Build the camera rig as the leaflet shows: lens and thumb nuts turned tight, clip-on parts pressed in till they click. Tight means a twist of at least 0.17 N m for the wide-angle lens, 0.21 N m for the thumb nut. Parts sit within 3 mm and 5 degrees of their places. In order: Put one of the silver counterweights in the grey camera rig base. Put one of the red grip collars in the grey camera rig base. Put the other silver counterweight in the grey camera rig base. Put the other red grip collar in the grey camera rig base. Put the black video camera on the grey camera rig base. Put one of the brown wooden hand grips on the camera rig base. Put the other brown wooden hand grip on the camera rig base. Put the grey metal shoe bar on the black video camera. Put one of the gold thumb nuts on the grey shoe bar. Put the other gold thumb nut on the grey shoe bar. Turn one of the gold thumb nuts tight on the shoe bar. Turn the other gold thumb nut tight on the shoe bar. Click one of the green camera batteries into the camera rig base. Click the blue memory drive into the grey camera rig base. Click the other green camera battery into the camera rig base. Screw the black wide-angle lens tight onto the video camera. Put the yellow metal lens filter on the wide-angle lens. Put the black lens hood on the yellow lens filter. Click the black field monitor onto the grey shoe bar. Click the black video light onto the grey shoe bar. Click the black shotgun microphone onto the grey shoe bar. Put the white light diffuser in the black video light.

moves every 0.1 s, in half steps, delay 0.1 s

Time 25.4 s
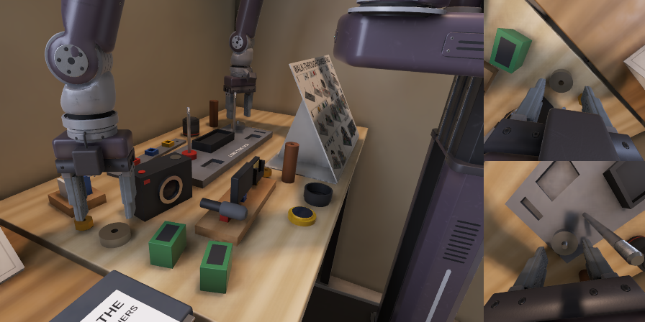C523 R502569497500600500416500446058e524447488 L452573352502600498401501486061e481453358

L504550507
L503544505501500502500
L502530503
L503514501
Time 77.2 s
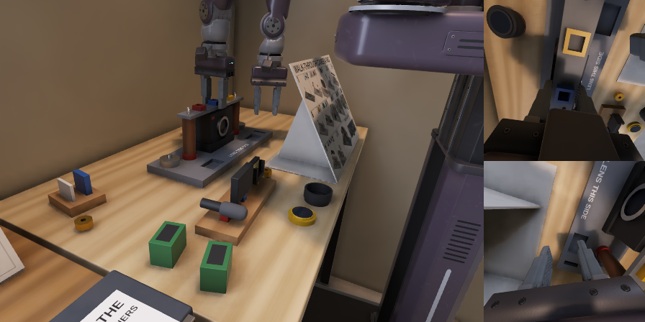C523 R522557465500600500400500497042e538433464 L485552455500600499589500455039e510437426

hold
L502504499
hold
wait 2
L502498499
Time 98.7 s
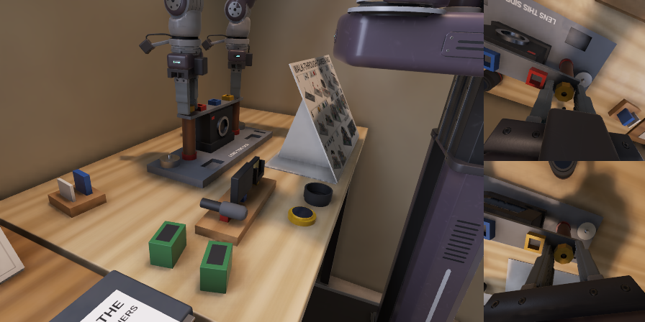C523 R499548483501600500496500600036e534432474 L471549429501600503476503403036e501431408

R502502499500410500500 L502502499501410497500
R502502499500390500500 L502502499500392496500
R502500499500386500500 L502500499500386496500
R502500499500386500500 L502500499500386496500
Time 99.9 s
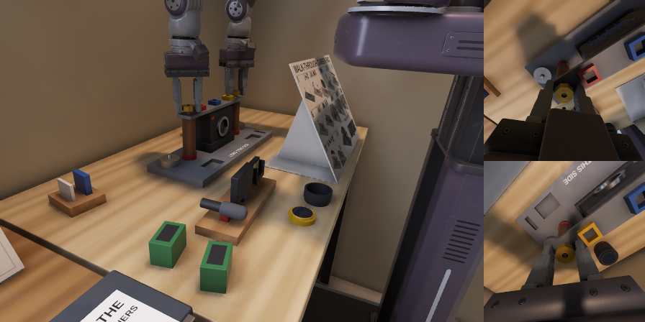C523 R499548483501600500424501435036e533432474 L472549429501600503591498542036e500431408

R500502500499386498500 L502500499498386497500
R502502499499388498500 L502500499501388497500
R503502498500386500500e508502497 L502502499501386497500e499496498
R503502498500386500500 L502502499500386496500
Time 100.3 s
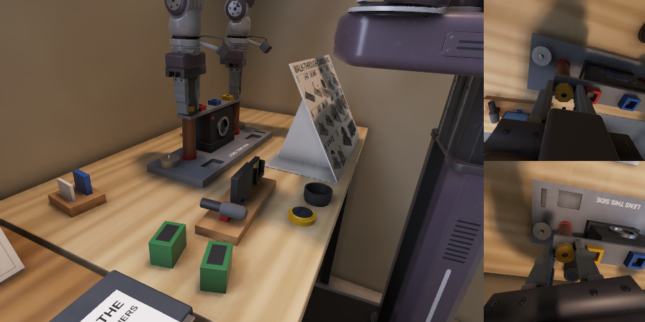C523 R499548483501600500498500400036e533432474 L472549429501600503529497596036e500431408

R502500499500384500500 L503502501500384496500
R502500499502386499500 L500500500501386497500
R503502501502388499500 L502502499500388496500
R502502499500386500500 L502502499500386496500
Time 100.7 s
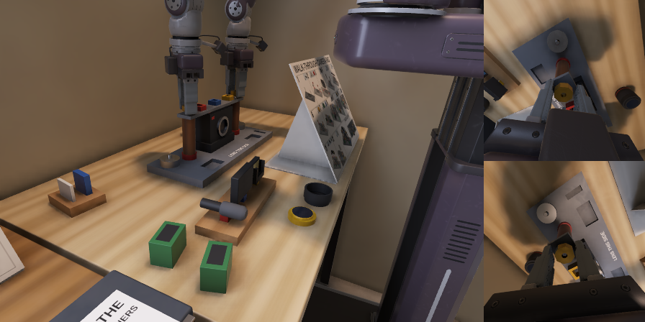C523 R499548482501600500574500432036e534432474 L472549429500600503447498585036e500431409

R502502499500386500500 L502502499500388496500
R502502499500386500500 L502500499498388497500
R502500499500386500500 L502500499498386497500
R502500499500386500500 L503500501501386497500
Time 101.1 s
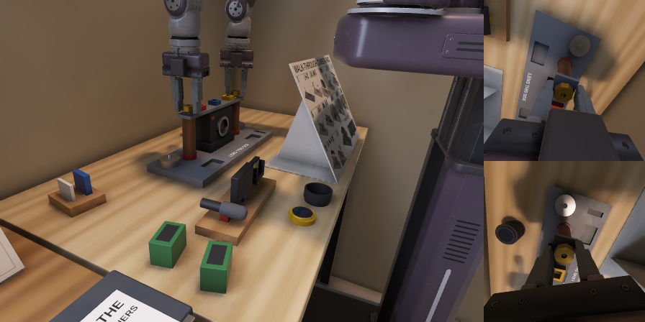C523 R499548482501600500599499511036e534432474 L471549429501600503402501517036e500431409

R500500500500394500494 L502502499501394497494
R500502500500434500500 L502502499499432498500
R502502499500476500494 L502502499500476500494
hold
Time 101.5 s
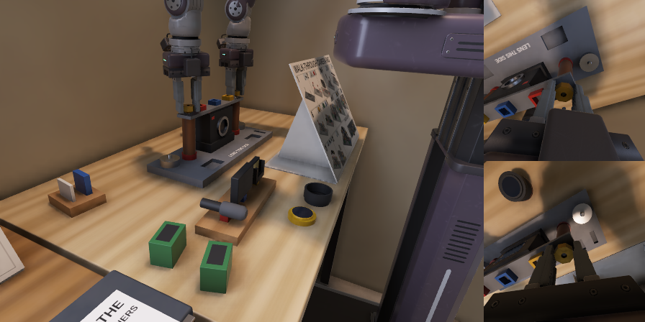C523 R499548482501600500569499572030e534432474 L471549429501600503414502449030e500431409

R503502501500502500494 L502502499500500500494
hold
hold
R503502501500500500500
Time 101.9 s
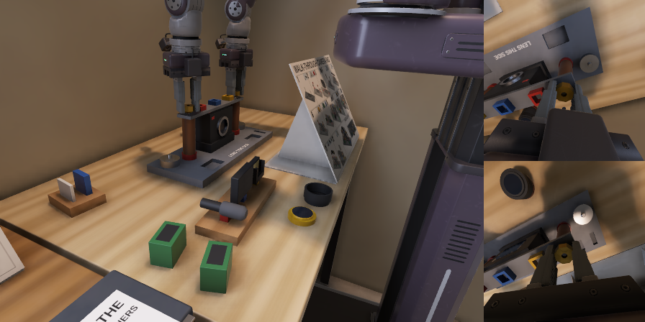C523 R499548482501600500568500574027e533432474 L472549429500600503415502447027e500431409

R503502501500508500500 L502502499500510500500
R503502501500548500500 L502502499501548502500
R503502501500590500500 L502502499499590503500
R503502501500610500500 L502502499500610504500
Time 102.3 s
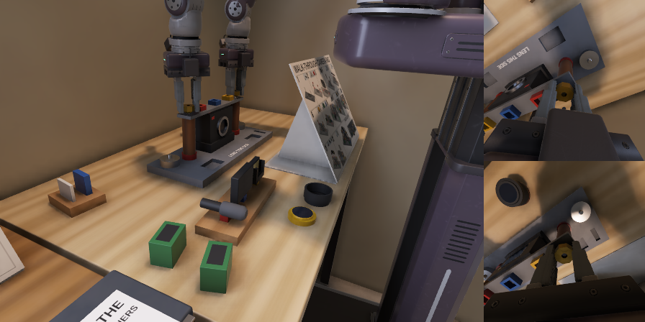C523 R499548482501600500583499556027e533432474 L472549429501600503405502469027e500431409

R503502501501616502500 L502502499500614504500
R503502501501616502500 L500502500502614506500
R503502501501616502500 L500502500502614506500
R503502501501616502500 L499502498502614506500
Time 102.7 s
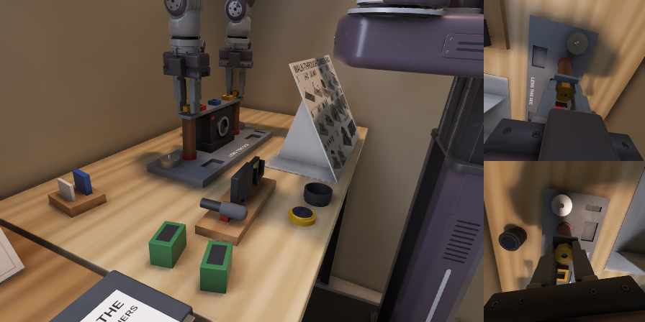C523 R499548482501600500597499475027e533432474 L472549429501600503414500550027e500431409

R502502499501614502500 L499502498502614506500
R502502499501612502500 L500502500502614506500
R503502501501614502500 L500502500504616507500
R503502501501614502500 L498502501504614507500
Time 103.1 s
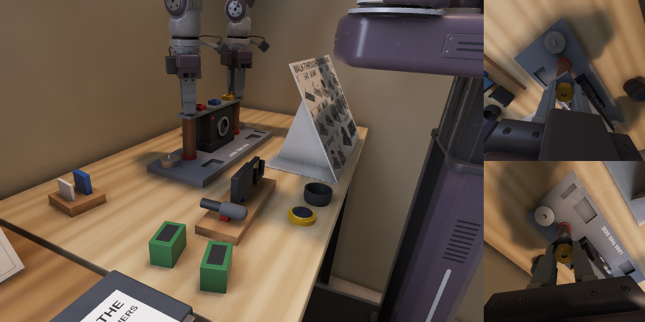C523 R499548482501600500546499411027e533432474 L472549429501600502481499598027e500431409

R501502502501614502500 L498502501503612505500
R501502502503614501500 L498502501503614505500
R501502502503616501500 L498502501503616505500
R501502502501614502500 L498502501503612505500
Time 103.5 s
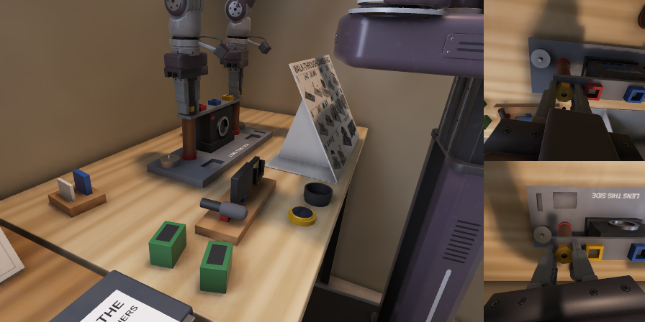C523 R499548482501600500463500407027e533432474 L472549428501600502561498579027e500432408

R501502502501614502500e504496500 L498502501503614505500e496494500
R501502502502614499500 L499502503503614505500
R501502502501614502500 L501502502502614506500
R501502502501614502500 L501502502502614506500
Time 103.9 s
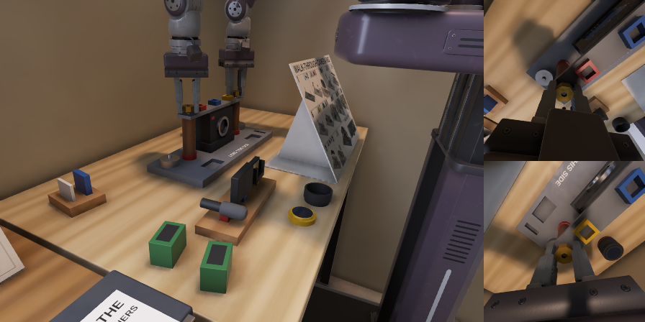C523 R499548482501600500406501467027e533432474 L472549428501600503600498506027e500431409

R501502502501612502500 L501502502502612506500
R503502501501614502500 L501502502502614506500
R503502501501614502500 L501502502502616506500
R503502501503616501500 L501502502502616506500
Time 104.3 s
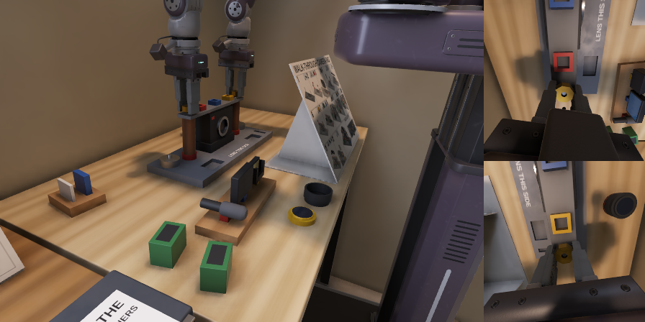C523 R499548482501600500412501548027e533432474 L472549428502600502571500429027e500432408

R503502501503614501500 L501502502504612507500
R503502501501614502500 L501502502504614507500
R503502501501604502500 L501502502503604505500
R503502501502568499500 L501502502504568502500
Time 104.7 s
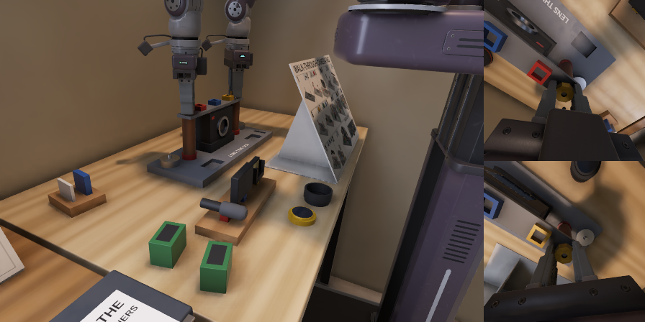C523 R499548482501600500477500597027e533432474 L471549429501600502495502400027e500432409

hold
R503502501501504502500
hold
hold
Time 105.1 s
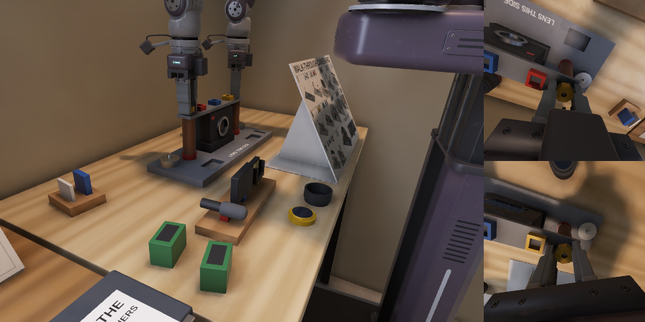C523 R499548482500600500498500600027e533432474 L472549429501600502475502403027e500432409

R503502501502500499510 L503500501503500501510
R503502501502500499509 L503500501503500501509
hold
L502502499
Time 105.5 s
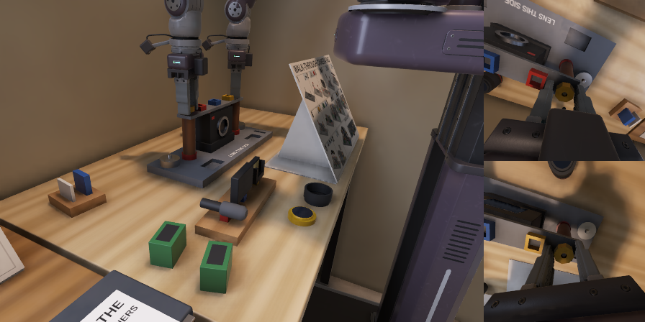C523 R499548483501600500498500600036e533432474 L472549429501600502475502403036e501432408

R502500499500492500500 L502502499501492502500
R502500499500452500500 L502502499500454500500
R502500499500410500500 L502500499501412497500
R502502499500392500500 L502500499500392496500
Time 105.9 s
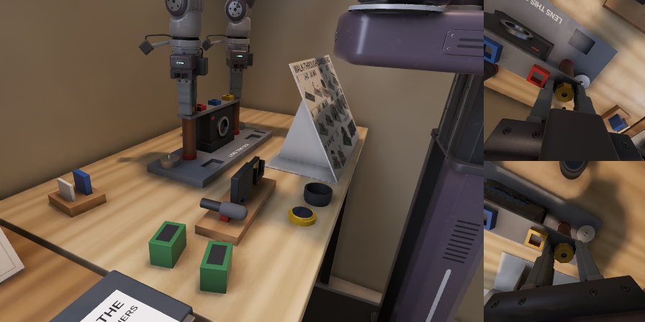C523 R499548483501600500474500597036e533432474 L472549429500600503498503400036e501432408

R502502499500386500500e506500501 L502502499500386496500
R502502499500384500500 L502502499500384496500
R502500499499386498500 L502500499500384496500
R502500499499388498500 L502500499500388496500
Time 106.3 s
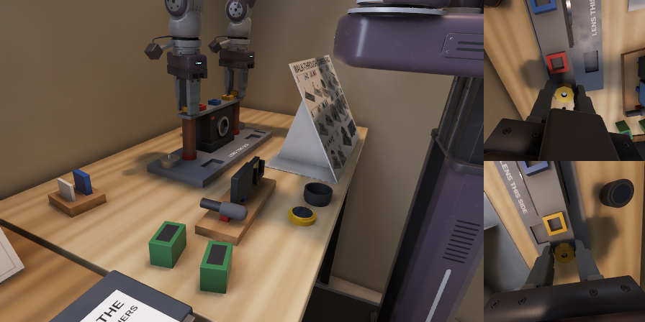C523 R499548482500600501411500545036e534432474 L471549429501600503574502432036e501432408

R503502501499386498500 L502502499500388496500
R503502501500384500500 L500502500498386497500
R502502499500386500500 L503502501498384497500
R500500500500388500500 L503502501500386496500
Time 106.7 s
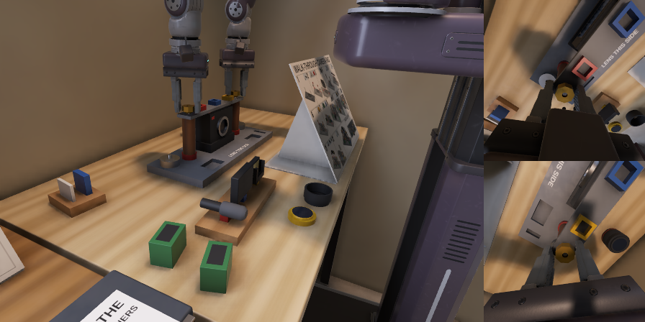C523 R499548483501600500407501463036e534432474 L471549429500600503600499510036e500432408

R500500500500386500500 L502502499500386496500
R502502499500386500500 L501500497500388496500
R502502499499386498500 L502500499500388496500
R502500499501386497500 L502502499501386497500
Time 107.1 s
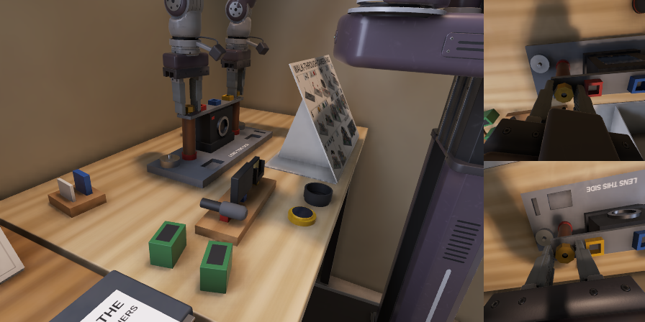C523 R499548483500600500466500406036e533432474 L471549429501600503558497581036e500432408

R502502499500388500500 L502502499501386497500
R502502499500386500500 L502500499500384496500
R502502499500386500500 L502500499500388496500
R502502499500386500500 L503502501500388496500
